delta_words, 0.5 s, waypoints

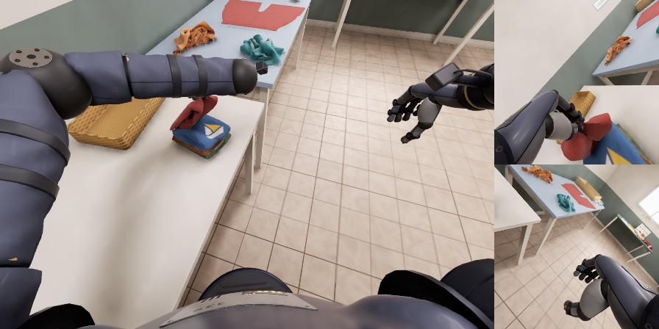R 344 314 323, 0 100 0, 4 0 100, 51, tips 15 14 124, 21 79 125, 4 79 125, -12 80 121, -28 82 109. L -137 370 521, -38 90 23, 59 42 -69, 0, tips 13 -40 125, 22 -52 126, 4 -54 127, -13 -47 122, -28 -49 109. Base. Head -5 55. Camera 557, 0 82 57, 100 0 0

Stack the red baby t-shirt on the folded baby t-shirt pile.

R right 0 open 1i500500500m500500500l500500500 L right 6 down 6 near 3 tipaway 1 ccw 1 tipleft 1t504478491i498513495m500509496r500500500l500500500 E500500
